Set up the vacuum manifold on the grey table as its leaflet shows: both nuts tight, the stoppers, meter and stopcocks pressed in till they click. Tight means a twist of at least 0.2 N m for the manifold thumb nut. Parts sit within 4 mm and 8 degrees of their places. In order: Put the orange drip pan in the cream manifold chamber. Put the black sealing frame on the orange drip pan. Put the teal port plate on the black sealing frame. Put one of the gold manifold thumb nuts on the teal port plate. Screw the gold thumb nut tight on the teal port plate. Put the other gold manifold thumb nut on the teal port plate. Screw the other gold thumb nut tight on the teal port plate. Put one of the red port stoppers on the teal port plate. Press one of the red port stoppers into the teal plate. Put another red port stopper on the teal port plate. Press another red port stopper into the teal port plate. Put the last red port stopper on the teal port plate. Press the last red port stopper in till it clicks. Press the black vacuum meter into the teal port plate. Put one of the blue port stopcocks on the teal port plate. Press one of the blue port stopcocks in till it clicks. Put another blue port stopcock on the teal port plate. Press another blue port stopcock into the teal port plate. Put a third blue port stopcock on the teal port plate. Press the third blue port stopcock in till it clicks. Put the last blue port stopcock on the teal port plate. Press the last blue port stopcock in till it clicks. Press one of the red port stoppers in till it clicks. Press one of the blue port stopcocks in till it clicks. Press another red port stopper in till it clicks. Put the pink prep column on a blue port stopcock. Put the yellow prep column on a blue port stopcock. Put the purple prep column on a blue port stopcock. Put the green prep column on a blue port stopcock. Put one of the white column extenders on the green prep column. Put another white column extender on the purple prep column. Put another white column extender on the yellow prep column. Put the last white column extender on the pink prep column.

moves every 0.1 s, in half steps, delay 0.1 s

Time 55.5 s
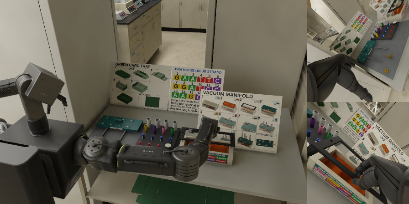C530 R558715515502600507526493596005t512530604i519548605m506549606r492534552l484529551e521663422 L371679546500600500433500426081t513510603i518411604m503410605r489410602l476412586e282645509

hold
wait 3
R496496499
R493496499
hold
hold
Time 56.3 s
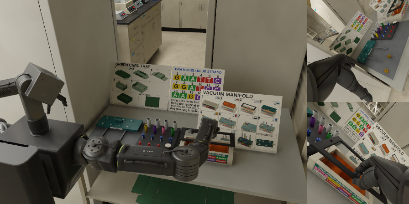C530 R557715515502600507526493596005t512530604i519548605m506549606r492534552l484529551e521663422 L371679546500600500433500426081t513510603i518411604m503410605r489410602l476412586e282645509

hold
R498508499505506497500
R496518499509510495500
R496522499509508495500
R496518499
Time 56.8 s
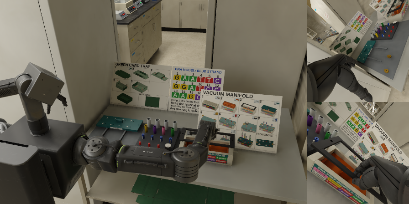C530 R557717516505599510530489595005t512530604i519548605m506549606r492534552l484529551e521663421 L371679546500600500433500426081t513510603i518411604m503410605r489410602l476412586e282645509

R498510499
R499506502
R497502500
R496500499
R495500496
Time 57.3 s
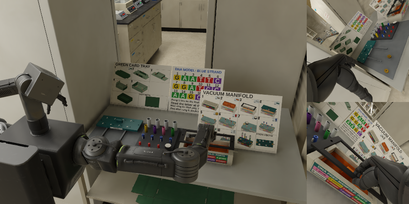C530 R557720516506599511530488595005t512530604i519548605m506549606r492534552l484529551e521664421 L371679546500600500433500426081t513510603i518411604m503410605r489410602l476412586e282645509

R497500495
hold
R501498496
R501498498
R502500501
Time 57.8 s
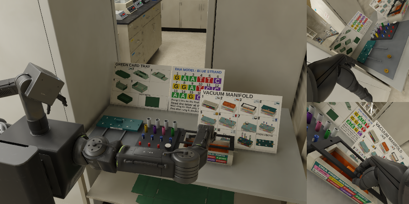C530 R557720515506599511530488595005t512530604i519548605m506549606r492534552l484529551e521664420 L371679546500600500433500426081t513510603i518411604m503410605r489410602l476412586e282645509

R499500502
R497502500
hold
hold
hold
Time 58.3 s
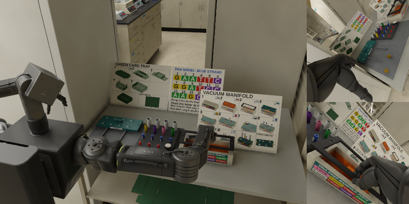C530 R557721516506599511530488595005t512530604i519548605m506549606r492534552l484529551e521664421 L371679546500600500433500426081t513510603i518411604m503410605r489410602l476412586e282645509

R497506497
R497514497
R497520497501500498500
R498522499
R498522499
R498520499503500500500
